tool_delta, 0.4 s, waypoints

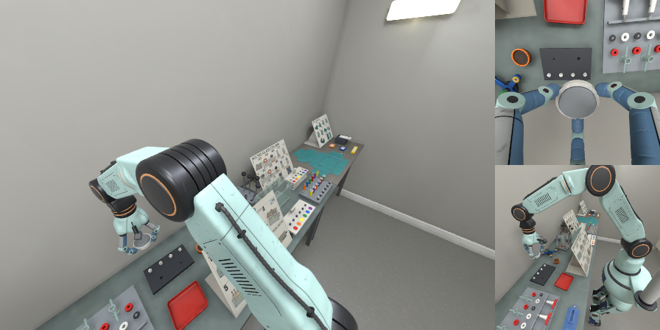R -379 546 360, 0 100 0, -97 0 -24, 53, tips 0 -35 146, 31 18 147, -29 17 146. Base. Camera 804, 0 53 85, 100 0 0

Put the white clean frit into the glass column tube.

R500500500500500500485t500508498i489493497m510494497 B500429499
